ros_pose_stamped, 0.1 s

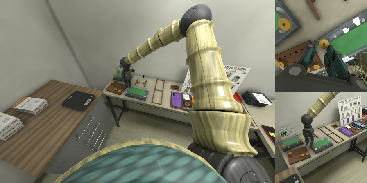R 791 -156 70, 0 0 -100, -100 -9 1, 31. Base. Head -19 46. Camera 127 -25 664, 66 -23 -72, -33 -95 0
pose: {position: {x: 0.7911, y: -0.1556, z: 0.0698}, orientation: {x: 0.738, y: -0.674, z: -0.001, w: 0.003}}
gripper: {position: 0.0306}
base: {forward: 0.0000, left: 0.0000, turn_left: 0.000}
head: {pan: -0.331, tilt: 0.802}

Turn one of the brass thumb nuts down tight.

pose: {position: {x: 0.7888, y: -0.1550, z: 0.0689}, orientation: {x: 0.738, y: -0.674, z: -0.001, w: 0.001}}
head: {pan: -0.329, tilt: 0.802}
